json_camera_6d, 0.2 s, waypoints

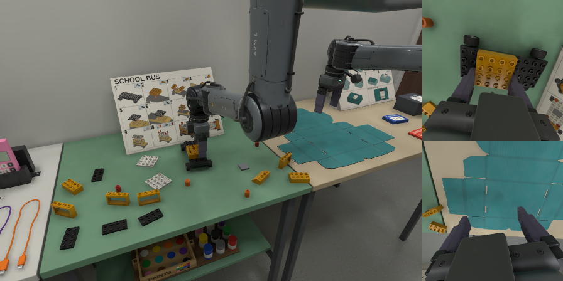R 445 -133 964, 0 86 51, 80 -31 51, 94. L -40 32 924, 0 86 52, -24 -50 83, 62. Base. Camera 1332, 0 -86 -51
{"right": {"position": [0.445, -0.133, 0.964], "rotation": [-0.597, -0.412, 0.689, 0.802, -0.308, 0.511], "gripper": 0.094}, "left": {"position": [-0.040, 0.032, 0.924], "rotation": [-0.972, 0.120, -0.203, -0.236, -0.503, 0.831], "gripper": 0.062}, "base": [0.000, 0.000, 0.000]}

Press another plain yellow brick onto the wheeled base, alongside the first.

{"right": {"position": [0.446, -0.133, 0.964], "rotation": [-0.597, -0.411, 0.689, 0.802, -0.308, 0.511], "gripper": 0.094}, "left": {"position": [-0.040, 0.032, 0.919], "rotation": [-0.972, 0.127, -0.200, -0.237, -0.505, 0.830], "gripper": 0.052}, "base": [0.000, 0.000, 0.000]}
